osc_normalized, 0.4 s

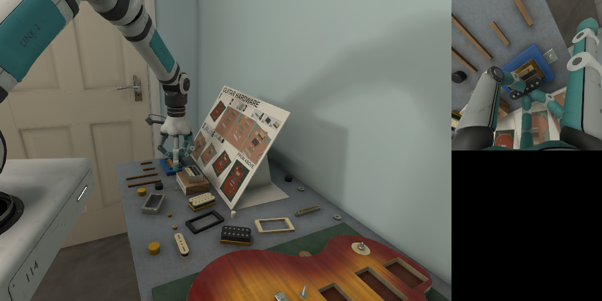R 333 528 43, -2 0 -100, 96 29 -2, 16, tips 0 -16 133, 107 -35 134, 9 13 132, -10 13 133, -102 -33 138. Camera 359 -325 428, 16 91 -39, 99 -15 4

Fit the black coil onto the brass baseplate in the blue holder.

[-0.002, 0.002, -0.058, -0.001, 0.001, 0.007, 0.84, 0.000, 0.000, 0.000, 0.000, 0.000, 0.000, 0.000, 0.000, 0.000, 0.000, 0.000, 0.000, 0.000, 0.000, 0.000]
